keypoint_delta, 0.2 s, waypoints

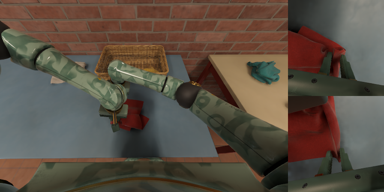R -149 470 306, -21 98 -1, -98 -21 -1, 21. L -147 469 177, -21 98 -1, -98 -21 0, 22. Base. Head 0 56. Camera 497, 0 83 56, 100 0 0

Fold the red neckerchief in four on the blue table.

R500500500524504500478494500 L499501499480495502523504502 B500500500
